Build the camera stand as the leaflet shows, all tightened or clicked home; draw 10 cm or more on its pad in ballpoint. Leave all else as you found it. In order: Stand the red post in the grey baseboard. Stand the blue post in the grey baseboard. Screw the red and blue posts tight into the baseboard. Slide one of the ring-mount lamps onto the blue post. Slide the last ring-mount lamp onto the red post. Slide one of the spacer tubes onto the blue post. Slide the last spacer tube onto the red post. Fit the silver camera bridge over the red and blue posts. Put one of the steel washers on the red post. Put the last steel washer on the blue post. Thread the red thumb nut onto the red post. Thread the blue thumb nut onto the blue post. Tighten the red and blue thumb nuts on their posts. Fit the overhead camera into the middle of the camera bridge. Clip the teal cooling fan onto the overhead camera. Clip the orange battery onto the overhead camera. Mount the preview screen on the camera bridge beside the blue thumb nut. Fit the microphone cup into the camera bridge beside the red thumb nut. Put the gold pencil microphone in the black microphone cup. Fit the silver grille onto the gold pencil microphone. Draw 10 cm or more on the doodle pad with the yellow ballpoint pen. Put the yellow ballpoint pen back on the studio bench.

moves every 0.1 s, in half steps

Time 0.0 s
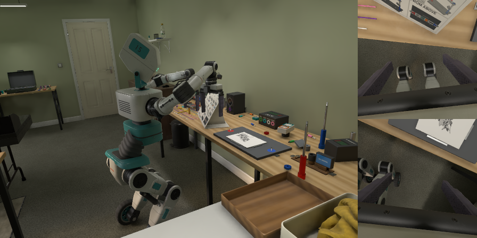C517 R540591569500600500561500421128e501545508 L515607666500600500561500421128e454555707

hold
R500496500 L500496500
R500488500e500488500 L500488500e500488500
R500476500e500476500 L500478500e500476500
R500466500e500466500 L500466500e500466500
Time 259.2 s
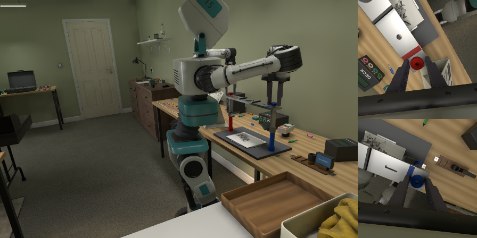C517 R618576540501600501568500427040e598514467 L580576628500600500400500497041e537511690

L500500500500478500500
hold
hold
R500500500500500500460 L500500500500502500460
hold
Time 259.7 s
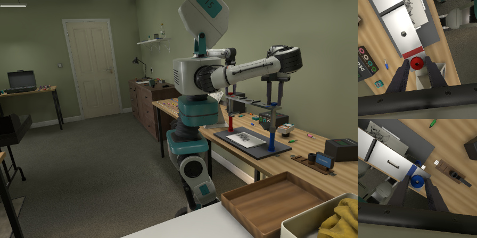C517 R618576540500600501575500433040e598514467 L580576628500600500401500487041e537511690

hold
hold
R500500500
hold
R500500500500508500500 L498500500500506500500
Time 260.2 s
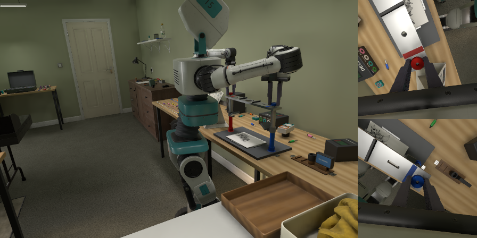C517 R618576540500600501574500433030e598514467 L580576628501600500401501488031e537511690

R500500500500544500500e498488502 L498500500500544502500
R500500500500584500500 L498500500500584502500
R502500500500602500500 L498500500500602500500
R502500500500604500500 L500500500500606500500
R502500500500606500500e495482505 L500500500502606500500e506504499
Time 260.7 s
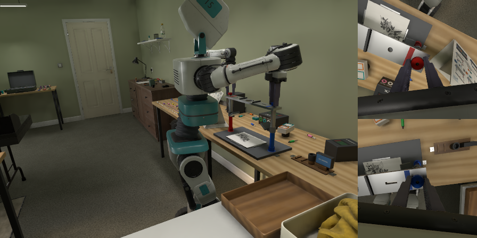C517 R618576541501600500502500400030e598512468 L580576628500600500423500564031e538513690

R502500500500606500500 L500500500502606500500
R502500498500606500500 L500500500500604500500
R502500498500606500500 L500500500500604502500e504504499
R502500498500606500500 L500500500502606500500
R501500496500606500500e493480503 L500500500502606500500
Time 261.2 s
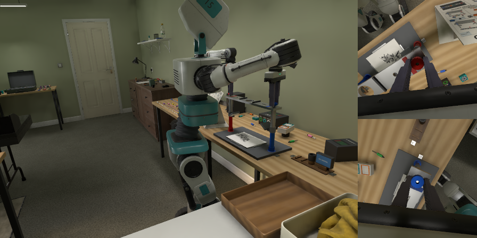C517 R618576541500600500417500444030e597508469 L580576628500600500512500599031e539515690

R501500496500606500500 L500500500500606500500
R501500496498604500500 L500500500500606500500
R501500496498604500500e495482505 L500498498502604500500e504502499
R499500496500606500500 L500498498502604500500
R499500496500606500500 L500498498500606500500
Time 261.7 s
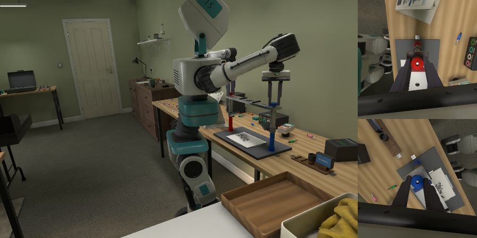C517 R618576541500600500408500539030e595503470 L580576628500600500590500544031e540517690

R499500496500606502500e493478505 L500498498500606500500
R496500497500606502500 L500498498500606500500
R496500497500606500500 L500498498500606500500
R496500497500604502500 L498498498500604500500e500502500
R496500497500604502500 L498498498500604500500
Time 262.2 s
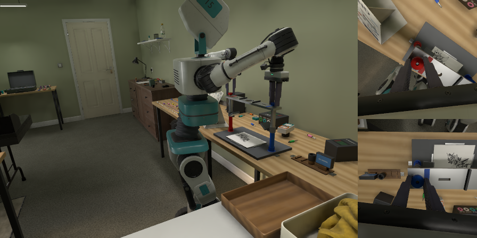C517 R618576541499600500483500599030e593498471 L580576628500600500586500449031e541519691

R496500499500606500500e489476506 L498498498500606500500
R496500499500606500500 L498498498500606500500
R496500499500604502500 L498498498500606500500
R496500499500604500500e486474510 L498498498500606500500e502504502
R496500501500606500500 L498498498500606500500
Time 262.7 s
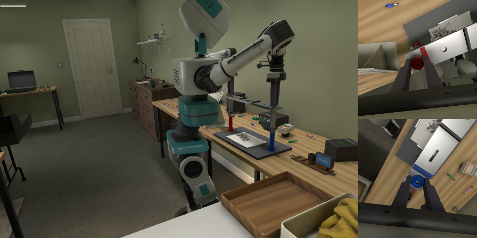C517 R618576540500600500566500575030e590491473 L580576628500600500513500401031e541521691

R498500502502606500500 L498498500500604500500
R498500502502604500500 L498498500500604500500e500504500
R498500502500598500500 L498498500500598500500
R498500502500562500500e490480513 L498498500500562500500
L498498500500522500500
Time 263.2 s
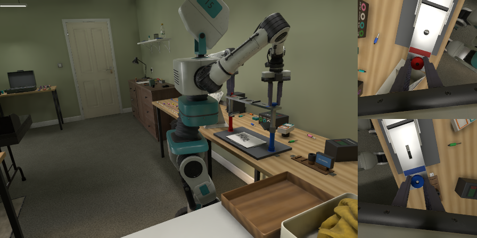C517 R618576540500600500600500497030e587485476 L580576628500600500433500426031e541523691

hold
R500500502
R500500502500500500510 L498498500500500500510
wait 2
L498498500500498500500
hold
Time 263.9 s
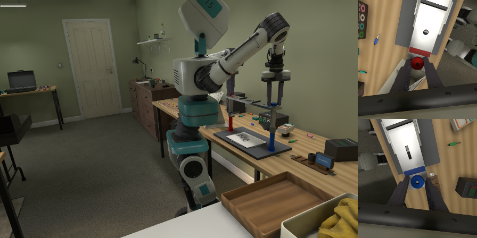C517 R618576541500600500600500497040e587485476 L580576628500600500432500427031e541523691

hold
R500500500
L500498500
R500500500500492500500 L502500500500492500500
R500500500500456500500 L500500500500456500500
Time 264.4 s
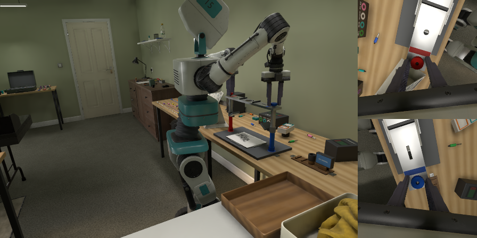C517 R618576541500600500600500504040e587485476 L580576628500600500437500422041e541523691

R500500500502416500500 L500500500500416500500
R500500500500398500500 L500500500500398500500e496488501
R500500500500396500500 L500500500500394500500
R500500500500396500500 L498500500500394500500
R500500500500394500500e509522491 L498500500498394500500
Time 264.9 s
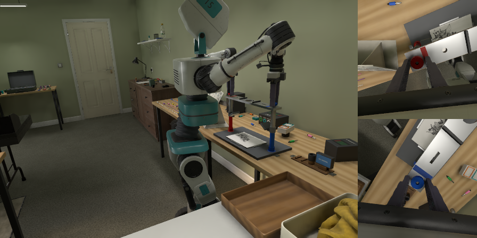C517 R618576541499600501555500584040e591492472 L580576628500600500528500404041e541521691

R500500500500394500500 L500500500498394500500
R498500500500396500500 L500500500500396500500e498490500
R500502500500396500500 L500500500500396500500
R500500500500394500500 L500500500500394500500
R500500500500394500500e507516495 L500500500500394500500e496490499
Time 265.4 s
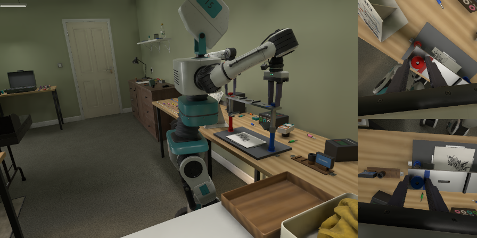C517 R618576541499600500468500595040e594498471 L580576628500600500593500462041e541519691

R500500500500396500500 L500500500500394500500
R500500500500396500500 L500500500500394500500
R500500500500396500500 L500500500498396500500
R500500500500396500500e505514497 L500500500498396498500e494490501
R500500500500394500500 L500500500500394500500
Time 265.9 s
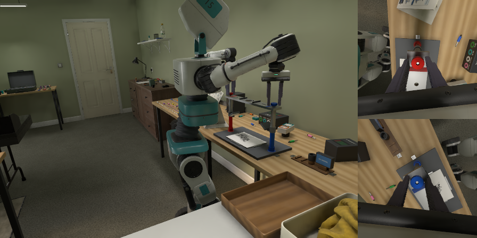C517 R618576541500600499401500516040e596503470 L580576628500600500576500565041e539517691

R500500500500394500500 L500500500500394500500
R502502500500396502500 L500500500500396500500
R500500500500396502500e504512499 L500500500500396500500e496488499
R500500500500396500500 L500500500500394500500
R500500500500394500500 L500498500500394500500
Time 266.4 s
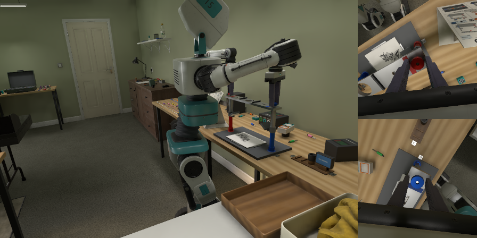C517 R618576541500600499433500426040e597507469 L580576628500600500486500599041e539515690

R500500500500394500500 L500500500500394500500
R500500500500396500500e503510496 L500500500500394500500e494490499
R500500500500396500500 L500500500500396500500
R500500500500396500500 L500500500500396500500
R500500500500396500500 L500500500500394500500e496488497
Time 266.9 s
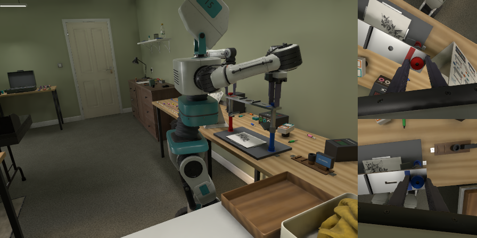C517 R618576541501600500516500401040e598512468 L580576628500600499414500551041e538513690

R500500500500394500500e502508500 L500500500500394500500
R500500500500402500500 L500500500500402500500
R500500500500440500500 L500500500500440500500
R500500500500478500500 L500500500500478500500
hold
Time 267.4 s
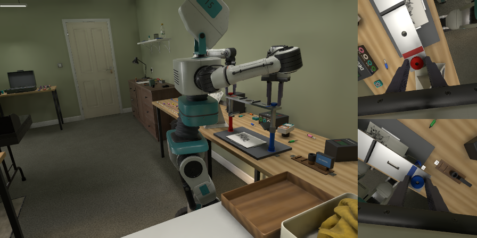C517 R618576541500600501574500433040e598514468 L580576628500600500401500486041e537511690

hold
R500500500500502500460 L500500500500502500460
hold
hold
hold
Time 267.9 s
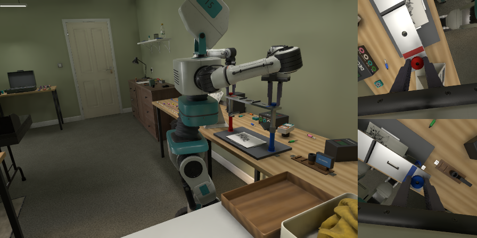C517 R618576541500600501574500432030e598514468 L580576628500600500401500486031e537511690

hold
hold
R500500502500506500500 L498500500500508500500
R500500500500544500500 L498500500500544500500
R500500500500584500500 L500500500500584500500
R500500500500602500500e496484501 L500500500500602500500e504504499
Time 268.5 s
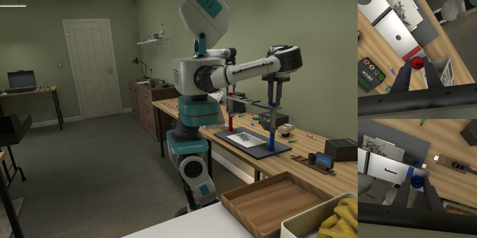C517 R618576541501600501548500412030e598513468 L580576628500600500402500519030e538512690

R500500500500604500500 L500500500500606500500
R500500498500604500500 L500500500500606500500
R500500498500606500500e495484503 L500500500502604500500
R500500498500606500500 L500500500502604500500
R500500498500606500500 L500500500500606500500e502504500
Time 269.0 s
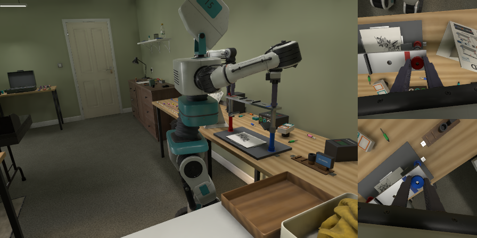C517 R618576541501600500453500412030e597509468 L580576628500600500462500593030e539515690

R500500498498606500500 L500500500500606500500
R500500498500606500500 L500500500502606500500
R500502498500604500500e495482505 L500500500500606500500
R498502498500604500500 L500500500500604500500
R498502498500606500500 L500500498500604500500e504502499
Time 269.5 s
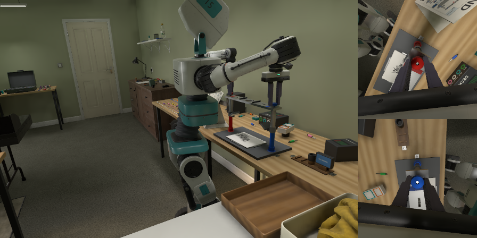C517 R618576541500600499402500482030e596505469 L580576628500600500549501587030e539517690

R498502498500606502500 L500500498502606500500
R498502498500606502500 L500500498500606500500
R498502498500604502500e493480507 L500500498500606500500
R498502498500604502500 L500500498500606500500
R498502500500606500500 L500500498500604500500e500504502
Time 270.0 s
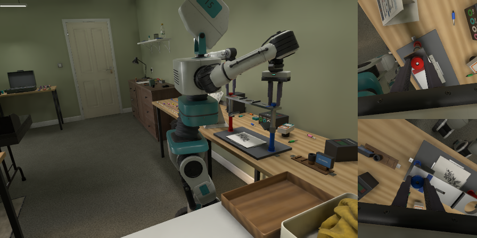C517 R618577541500600500439500579030e594500470 L580576628500600500600500496030e541519690

R498502500500606500500 L500500498500604500500
R498502500500604502500 L500500498500606500500
R498502500500604500500e489478504 L500500498500606500500
R498502500500606500500 L500500498500606500500e500506502
R498502500500606500500 L498500498500606500500
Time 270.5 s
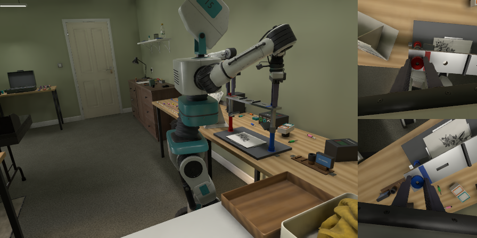C517 R618577541500600500533500594030e592494472 L580576628500600500551500414030e541521691

R498502500500604500500 L498500498500604500500
R498502500500604500500 L500500498500604500500e500502500
R498502500500606500500e486472512 L500500500500606500500
R498502500500606500500 L498500500500606500500
R500502500500598500500 L498500500500598500500
